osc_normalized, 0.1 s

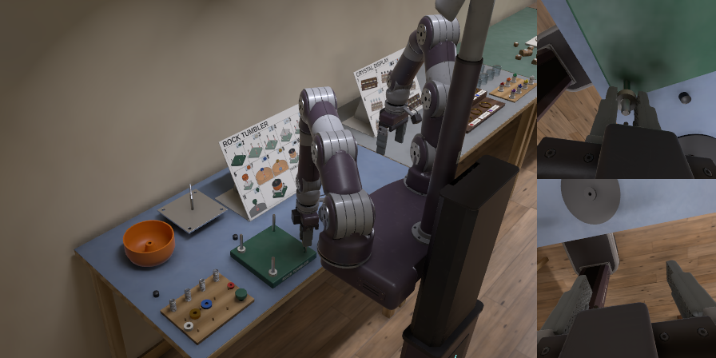R 283 -344 306, -1 0 -100, 0 -100 0, 94. L 332 0 84, -1 0 -100, 83 -55 -1, 23. Base. Camera -487 1011 1219, 57 -59 -57, -71 -70 0

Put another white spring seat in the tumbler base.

[0.000, 0.000, 0.000, 0.000, 0.000, 0.000, -1.00, 0.000, -0.001, -0.062, 0.000, 0.000, 0.000, 0.63, 0.000, 0.000, 0.000]
